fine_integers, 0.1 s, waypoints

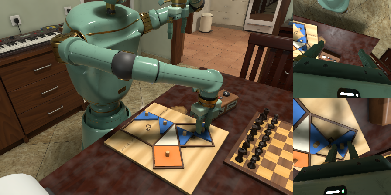R 650 -58 41, 0 0 -100, 35 94 0, 33. L 358 202 302, 0 0 -100, 0 100 0, 110. Base. Camera 869 -690 592, -52 66 -54, 79 61 -1
64978,-5801,4058,5529,30904,62,3345,35803,20242,30236,36,-31399,35,11000,0,0,0

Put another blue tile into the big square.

65014,-5887,4116,5683,30838,34,45,35869,20248,30202,34,-31404,32,11000,14,24,11
